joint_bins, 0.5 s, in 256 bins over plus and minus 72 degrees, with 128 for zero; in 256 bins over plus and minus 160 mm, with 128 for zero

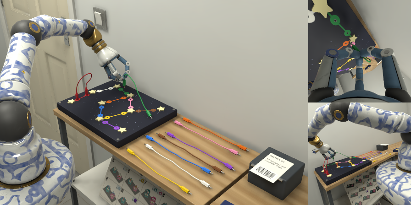R joints -55 62 -43 60 -2 71 102, 616 200 104, 24 -59 -77, 23 -74 63, 1, tips 0 -7 130, 9 3 133, -8 4 133. Torso joints 544. Base. Camera -247 -901 788, 59 63 -50, 72 -69 -2

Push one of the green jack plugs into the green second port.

132 136 129 116 129 132 128 0 128 128 128 128 128 128 128 128 128 128 128 128 128
